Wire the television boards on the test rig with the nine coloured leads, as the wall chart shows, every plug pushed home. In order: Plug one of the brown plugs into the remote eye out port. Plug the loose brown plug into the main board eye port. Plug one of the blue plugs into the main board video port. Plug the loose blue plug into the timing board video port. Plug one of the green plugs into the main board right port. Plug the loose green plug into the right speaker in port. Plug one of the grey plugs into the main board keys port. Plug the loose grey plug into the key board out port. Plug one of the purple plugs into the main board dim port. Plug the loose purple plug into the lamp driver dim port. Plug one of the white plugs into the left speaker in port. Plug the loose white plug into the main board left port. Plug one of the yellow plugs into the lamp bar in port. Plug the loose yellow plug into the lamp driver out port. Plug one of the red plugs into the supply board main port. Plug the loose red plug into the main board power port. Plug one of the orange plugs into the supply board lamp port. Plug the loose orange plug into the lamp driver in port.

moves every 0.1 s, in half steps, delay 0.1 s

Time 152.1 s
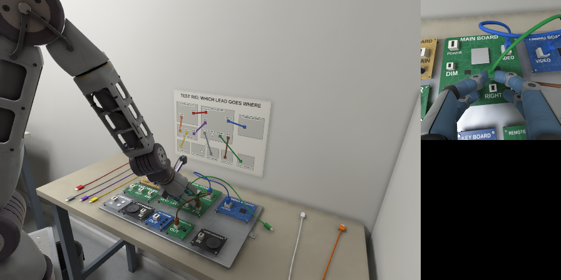C520 R485621424534579551584499445002t518492645i518511645m482528647r482473647e421490367

hold
hold
hold
hold
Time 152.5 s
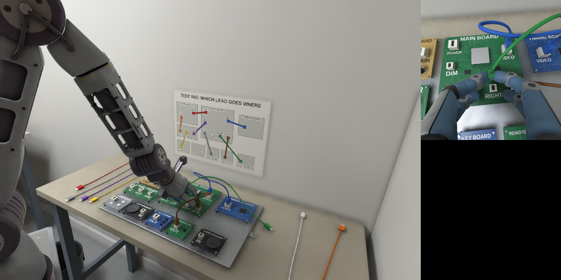C520 R485621424534579551584499445002t518492645i518511645m482528647r482473647e421490367

hold
hold
hold
hold
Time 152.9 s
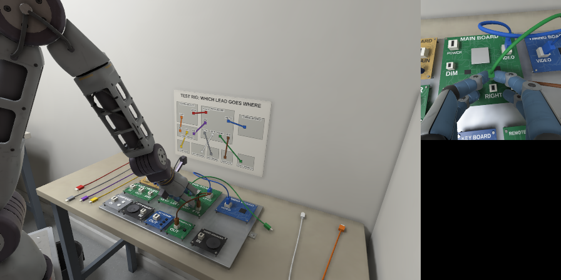C520 R485621424534579551584499445002t518492645i518511645m482528647r482473647e421490367

R499500496497500503500
R496500490493500504500
R493498487490500507500
R495498488490500507500
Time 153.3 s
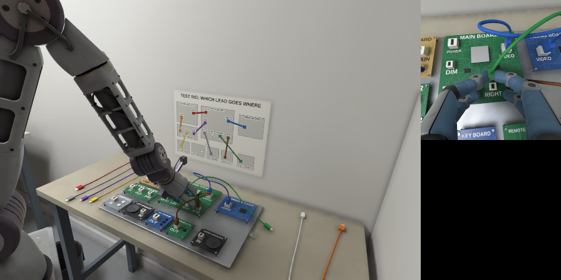C520 R485621423533580550584499445002t518492645i518511645m482528647r482473647e421490366

R498498489491500505500
R496502490493502504500
R497504494
R499508499
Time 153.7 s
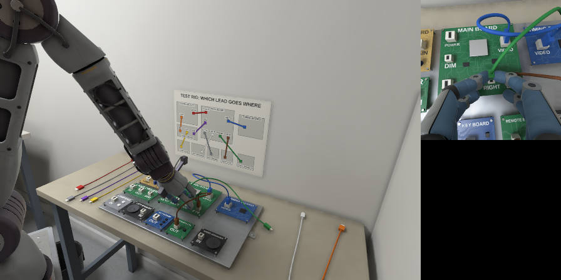C520 R484621420530584545584499445002t518492645i518511645m482528647r482473647e419489366

R500508500
R499508499499500501500
R497508500494498505500
R500508500490498507500
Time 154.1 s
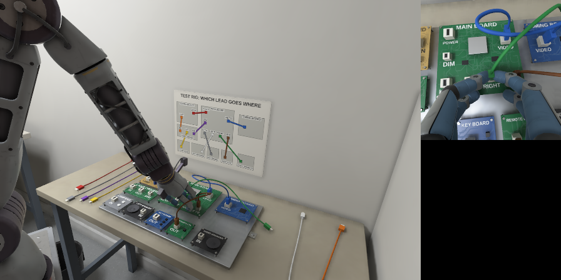C520 R484623420530585544583499445002t518492645i518511645m482528647r482473647e420490366

R500506500487500509500
R500506500486502508500
R499508499484500509500
R499510499484500509500
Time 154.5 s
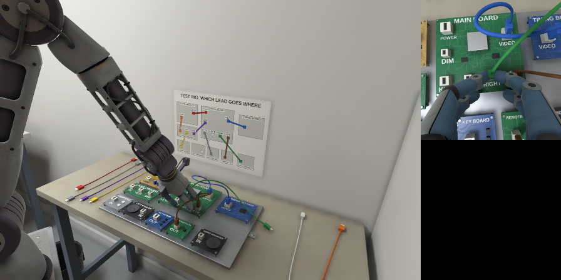C520 R483623420525589537584499445002t519493645i518511645m482528647r482473647e420490367

R499512499484500512500
R499516499484500512500
R499520496485502511500
R497522494
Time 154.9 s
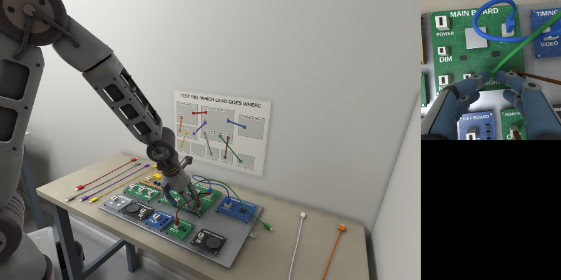C520 R484623420520594529584499446002t519493645i518511645m482528647r482473647e421491369

R496526493
R497528494
hold
hold
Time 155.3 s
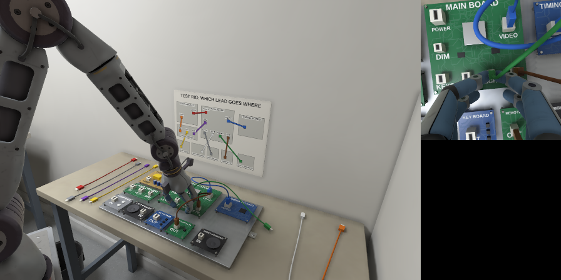C520 R483625419518595526584499445002t519493644i518511645m482528647r482473647e422491370

R501506499
R501496499
R501494499
hold
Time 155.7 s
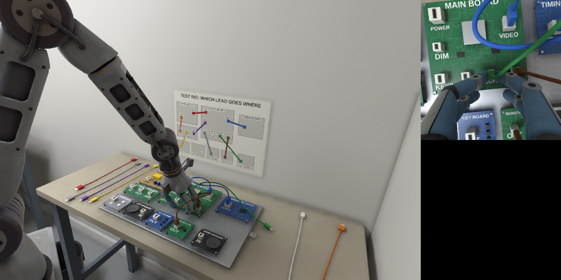C520 R483625419518595525584499445002t518493645i518511645m482528647r482473647e422491370

hold
R501502499
R500508500500500500500
R500510500
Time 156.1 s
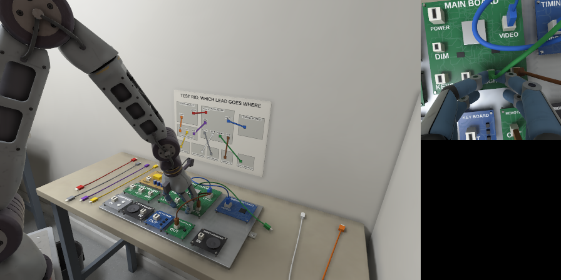C520 R483625419517595525584499445002t518493645i518511645m482528647r482473647e423491370

R501512499
R501508499
R501504499
hold
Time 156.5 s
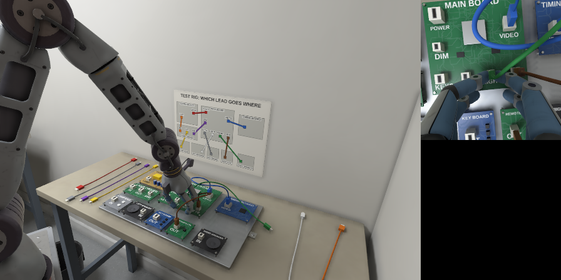C520 R483625419518595525584499445002t518493645i518511645m482528647r482473647e423491371

hold
Rt500526483i500462475
Rt500510496i500485494
R500502497t500499500i500500501
R497488494
R493468490t500501499i500499500m500499500r500501500
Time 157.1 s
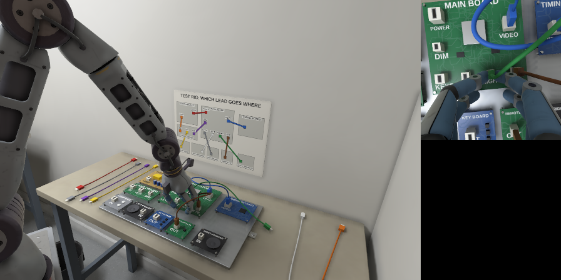C520 R483625419518595525584499445005t519491645i518512646m482528647r482473647e422491370

R492438486501498499500m500498500r500502500
R492412483503496494500t500503499m500497500r500503500
R499388484503492486500t500498501i500502500m500497500r500503500
R506372486505488479500t500492501i500505500m500497500r500504500
